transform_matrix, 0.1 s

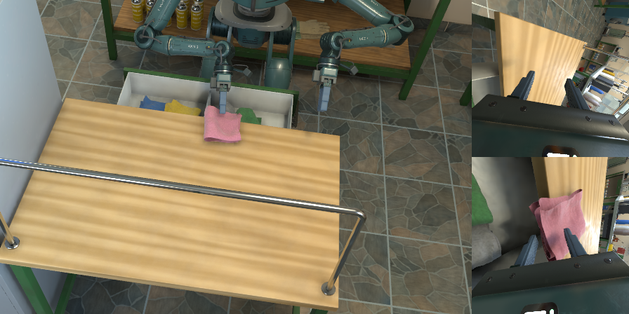R 451 -57 811, 78 9 -61, 61 8 79, 53. L 503 264 946, 76 -1 -65, 65 0 76, 60. Base. Camera 1728 38 2210, -61 -1 -79, -11 99 7
right matrix: -0.120 0.610 0.783 0.451 0.993 0.075 0.094 -0.057 -0.002 0.789 -0.615 0.811; gripper: 0.053
left matrix: 0.006 0.649 0.761 0.503 1.000 0.001 -0.009 0.264 -0.007 0.761 -0.649 0.946; gripper: 0.060
base: 0.000 0.000 0.000

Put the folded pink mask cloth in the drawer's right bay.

right matrix: -0.122 0.609 0.784 0.459 0.993 0.076 0.095 -0.056 -0.002 0.790 -0.613 0.811
